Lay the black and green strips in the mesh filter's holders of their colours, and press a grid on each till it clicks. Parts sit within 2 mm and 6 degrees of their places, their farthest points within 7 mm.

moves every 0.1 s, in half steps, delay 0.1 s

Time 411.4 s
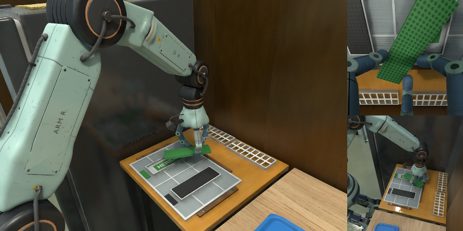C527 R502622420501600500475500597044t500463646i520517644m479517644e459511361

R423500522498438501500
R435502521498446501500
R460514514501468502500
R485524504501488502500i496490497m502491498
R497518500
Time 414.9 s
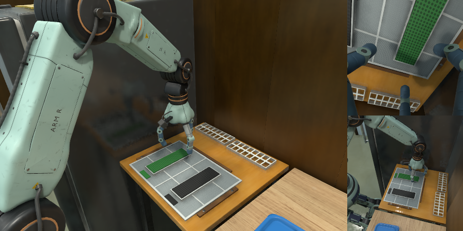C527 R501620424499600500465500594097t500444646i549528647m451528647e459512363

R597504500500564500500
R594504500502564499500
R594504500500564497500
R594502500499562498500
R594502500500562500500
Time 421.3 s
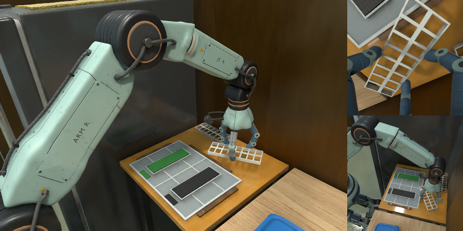C527 R535623411500600501530499595069t500453647i534521646m466521646e473519362

R423498454497436500500
R423498454498436501500
R426498454498434501500
R427498456498434501500
R431500458498440501500
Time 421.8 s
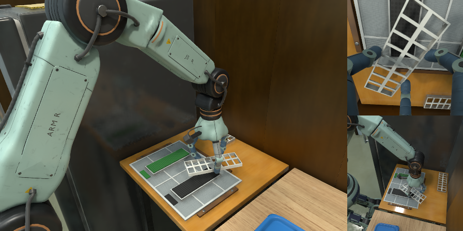C527 R514622399501600500468500595069t500453647i534521646m466521646e459507352

R438504463498448501500
R461516477498468501500
R488524491498488501500
R500518500
R501506502500500500500
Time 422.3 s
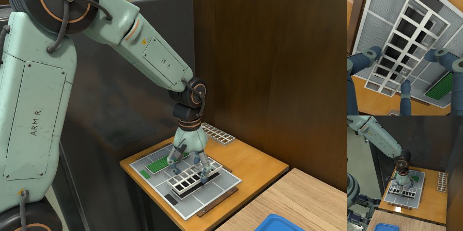C527 R503626392500600500440500580069t500453647i534521646m466521646e455504349

hold
hold
R501508502
R501516502498498501500
R503520500
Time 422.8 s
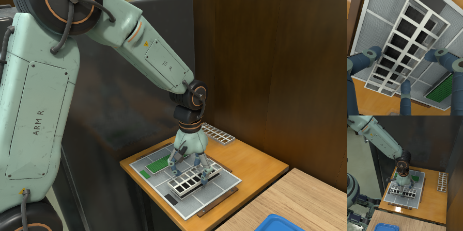C527 R503627392500600500440500580069t500453647i534521646m466521646e456505350

R503518500
R500514500
R500512500
hold
R500502500
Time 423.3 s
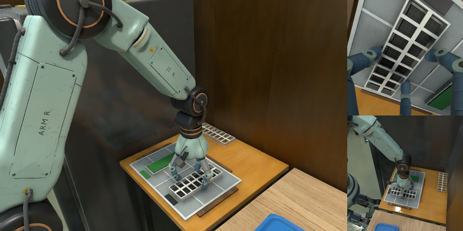C527 R503631392500600499439500579069t500453647i534521646m466521646e458507352

hold
hold
Rt500513498i498495499m501492499
R500502500t500505500i500497500m500497500
Rt500499500i501500500m499500500
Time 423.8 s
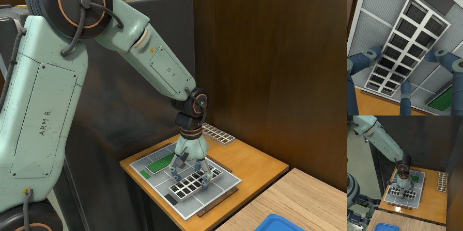C527 R503631392500600499439500579069t500452647i533522646m466521646e458507352

R500500500t500497500i504501500m497501500
Rt500495500i506502500m495502500
Rt500492500i513505500m487506500
Rt500495500m488505500
Rt500501499i506502500m493503500
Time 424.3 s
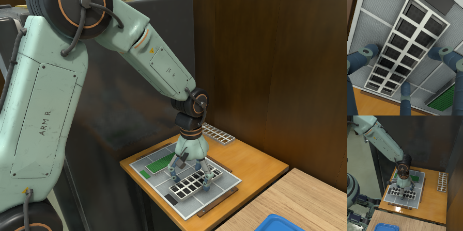C527 R503631392500600499439501579092t500444647i545527646m454527646e458507352

Rt500503500
Rt500502500
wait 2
R500490500
R502480499
R510476487
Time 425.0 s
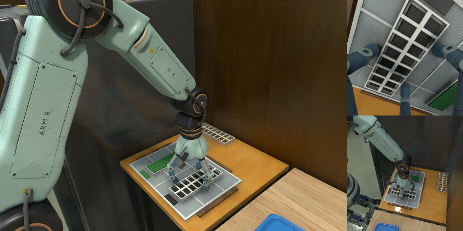C527 R504629392500600499439500579090t500447647i546526646m454527646e457506351

R519478475
R526490465502502499500
R527502463
R517510476
R507516492
